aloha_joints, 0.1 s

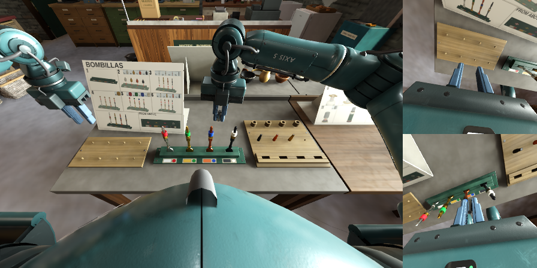R joints 93 25 -82 101 -85 98 -95, 426 -56 197, 0 0 -100, -15 -99 0, 12. L joints 108 73 -102 105 -83 94 -148, 421 378 190, 0 0 -100, 1 -100 0, 30. Torso joints 368. Base. Head 0 50. Camera 106 0 491, 64 0 -77, 0 -100 0
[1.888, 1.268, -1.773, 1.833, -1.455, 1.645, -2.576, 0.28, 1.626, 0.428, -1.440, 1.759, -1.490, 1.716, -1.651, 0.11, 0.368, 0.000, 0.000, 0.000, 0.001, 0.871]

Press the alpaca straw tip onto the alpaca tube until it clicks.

[1.888, 1.269, -1.773, 1.833, -1.455, 1.644, -2.577, 0.28, 1.641, 0.258, -1.439, 1.658, -1.488, 1.718, -1.626, 0.00, 0.368, 0.000, 0.000, 0.000, 0.001, 0.871]
